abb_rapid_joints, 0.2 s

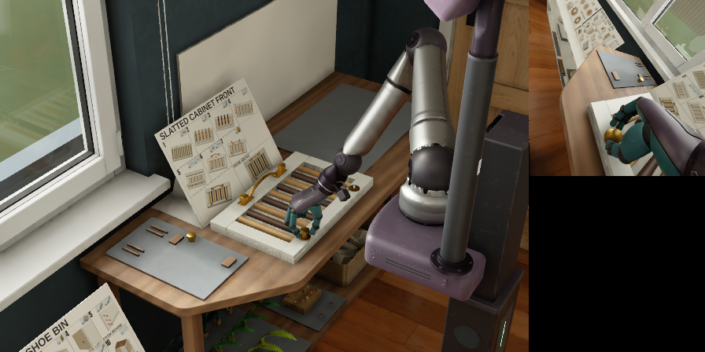R joints 59 64 38 122 -29 -6 -54, 418 -35 55, -1 0 -100, 75 66 0, 25, tips 15 24 124, 23 63 126, 6 64 125, -10 40 66, -21 39 60. Torso joints 745. Base. Camera -480 1453 1382, 47 -69 -55, -83 -56 -1
MoveAbsJ [59.4,63.8,38.0,122.4,-29.3,-6.2,-53.6], vmax, fine, tool0;
g_MoveTo 24.5;
Set_thumb [15.3,24.2,124.1];
Set_index [23.4,63.3,125.5];
Set_middle [6.0,64.2,125.1];
Set_ring [-9.9,39.8,66.2];
Set_little [-21.4,38.8,59.6];
Set_torso [744.7];
Set_base [0.0,0.0,0.0];

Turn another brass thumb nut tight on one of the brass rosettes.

MoveAbsJ [64.6,67.3,43.1,119.1,-36.5,4.1,-57.4], vmax, fine, tool0;
g_MoveTo 20.4;
Set_thumb [14.9,23.8,124.0];
Set_index [23.4,57.7,125.5];
Set_middle [6.0,59.1,125.1];
Set_ring [-10.0,39.8,66.4];
Set_little [-21.3,39.3,59.3];
Set_base [-0.2,0.0,0.0];
